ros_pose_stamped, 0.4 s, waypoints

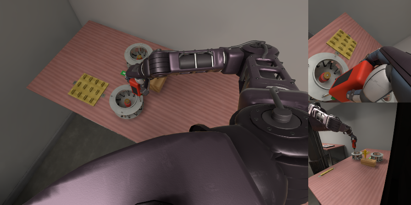R 410 -52 281, 1 0 -100, 77 64 1, 36, tips 11 14 104, 17 63 105, 3 63 105, -10 63 103, -23 59 92. Base. Head -20 67. Camera 104 -22 787, 37 -13 -92, -34 -94 0
pose: {position: {x: 0.4099, y: -0.0523, z: 0.2806}, orientation: {x: 0.426, y: 0.905, z: 0.005, w: 0.005}}
gripper: {position: 0.0360}
thumb: {thumb_x: 0.0112, thumb_y: 0.0145, thumb_z: 0.1042}
index: {index_x: 0.0172, index_y: 0.0627, index_z: 0.1053}
middle: {middle_x: 0.0032, middle_y: 0.0635, middle_z: 0.1047}
ring: {ring_x: -0.0104, ring_y: 0.0632, ring_z: 0.1025}
little: {little_x: -0.0228, little_y: 0.0589, little_z: 0.0918}
base: {forward: 0.0000, left: 0.0000, turn_left: 0.000}
head: {pan: -0.344, tilt: 1.169}

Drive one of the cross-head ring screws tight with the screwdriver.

pose: {position: {x: 0.4092, y: -0.0542, z: 0.2766}, orientation: {x: 0.429, y: 0.903, z: 0.003, w: 0.003}}
gripper: {position: 0.0211}
thumb: {thumb_x: 0.0171, thumb_y: 0.0496, thumb_z: 0.0911}
index: {index_x: 0.0173, index_y: 0.0421, index_z: 0.0994}
middle: {middle_x: 0.0030, middle_y: 0.0535, middle_z: 0.1023}
ring: {ring_x: -0.0093, ring_y: 0.0583, ring_z: 0.1020}
little: {little_x: -0.0226, little_y: 0.0588, little_z: 0.0917}
base: {forward: 0.0001, left: 0.0002, turn_left: 0.000}
